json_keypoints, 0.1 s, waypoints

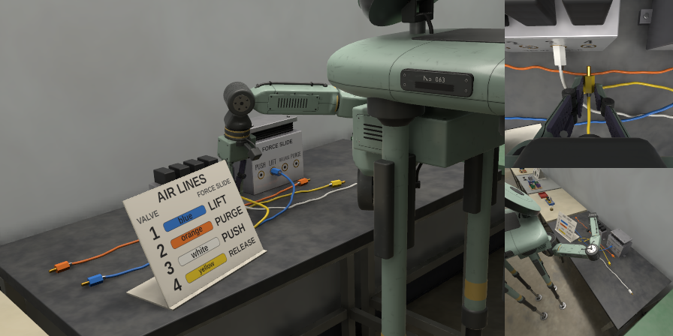R 693 31 70, 19 0 -98, -1 -100 -1, 18. Base. Camera -536 954 593, 75 -60 -29, -64 -77 -7
{"arm": {"points": [670.0, 31.0, 187.5, 692.7, 50.5, 69.7, 692.4, 12.4, 69.5]}, "base": [0.0, 0.0, 0.000]}

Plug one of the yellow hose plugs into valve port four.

{"arm": {"points": [689.4, 31.7, 187.4, 712.1, 42.2, 69.6, 712.0, 22.2, 69.5]}, "base": [0.4, -0.1, 0.000]}
